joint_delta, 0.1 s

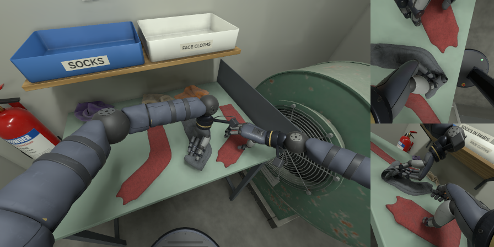R joints 39 68 -66 104 133 -20 -74, 503 -210 858, 26 38 -88, 50 73 47, 62, tips 15 8 124, 21 85 125, 4 85 125, -12 86 122, -28 88 109. L joints 73 -2 -92 65 86 -95 40, 430 -50 849, -71 37 -60, -53 28 80, 0, tips 17 -40 125, 22 -54 127, 4 -48 126, -12 -46 122, -28 -49 109. Torso joints 691. Base. Head 0 49. Camera 129 0 1400, 66 0 -75, 0 -100 0

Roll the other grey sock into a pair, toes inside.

R500500500500500500500499t500499500r500501500l500500500 L494468497427504491460501t503460478i497525488m501512493l500500500 B500500500 E501499
